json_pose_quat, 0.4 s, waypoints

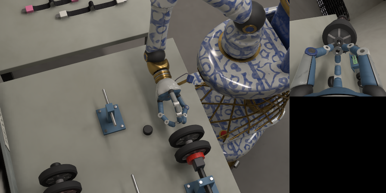R 414 228 82, 5 99 -12, 87 1 50, 26, tips 0 -21 146, 18 10 146, -18 11 146. Base. Camera 810 806 1537, -20 -43 -88, -93 37 3
{"arm": {"position": [0.414, 0.228, 0.082], "rotation": [0.316, -0.390, -0.637, -0.585], "gripper": 0.026, "thumb": [0.000, -0.021, 0.146], "index": [0.018, 0.010, 0.146], "middle": [-0.018, 0.011, 0.146]}, "base": [0.000, 0.000, 0.000]}

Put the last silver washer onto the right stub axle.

{"arm": {"position": [0.408, 0.241, 0.086], "rotation": [0.336, -0.368, -0.607, -0.619], "gripper": 0.011, "thumb": [0.000, -0.017, 0.145], "index": [0.014, 0.009, 0.145], "middle": [-0.015, 0.008, 0.145]}}
